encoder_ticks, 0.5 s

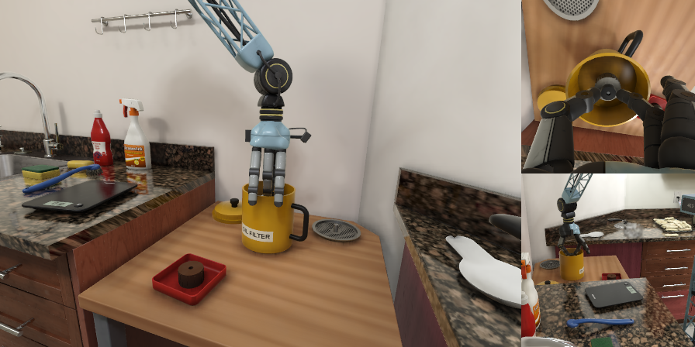R joints 27 71 -33 83 47 43 109, 552 -562 159, -4 0 -100, -99 13 4, 26, tips 0 -25 176, 30 97 176, 0 25 178, -30 95 177. Torso joints 788. Camera -112 -523 368, 97 -2 -25, -2 -100 3
2355,2854,1668,2988,2583,2533,3287,26,0,-25,176,30,97,176,0,25,178,-30,95,177,788

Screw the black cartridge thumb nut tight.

2422,2810,1790,3010,2428,2444,2817,34,0,-29,176,30,120,162,0,28,178,-30,122,160,789
